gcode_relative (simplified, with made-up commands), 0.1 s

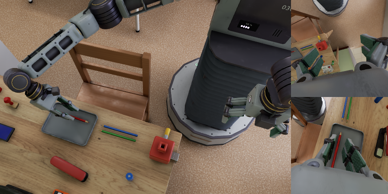R 561 -599 64, 1 59 -80, 100 -1 0, 28. L 507 -11 360, 0 0 -100, 0 100 0, 112. Camera 794 -199 987, -39 -13 -91, -32 95 0

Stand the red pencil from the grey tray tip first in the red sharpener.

T1 G91 G1 X-0.4 Y0.0 Z-1.0
